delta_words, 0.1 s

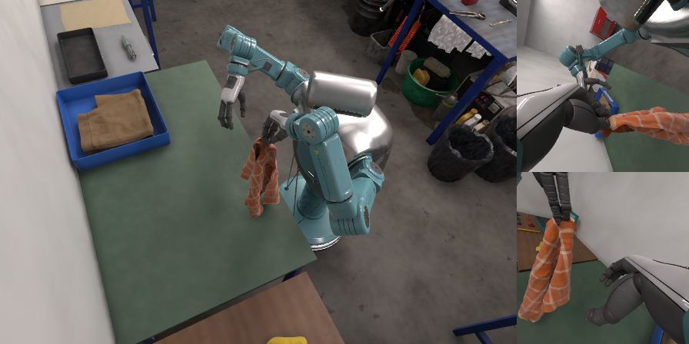R -2 815 712, 19 93 -31, -56 -16 -81, 59, tips 14 10 124, 22 84 126, 4 83 125. L 88 740 575, -37 93 -7, 34 6 -94, 0, tips 15 -43 124, 23 -52 126, 6 -45 123. Base. Camera 1977, 7 84 53, 100 -8 0

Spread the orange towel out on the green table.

R left 1 down 21 near 13 tipnear 2 ccw 3 tipright 8 close 1t500500500i499499500m500500500 L right 0 cw 4 open 1t504468483i496524487m499507496
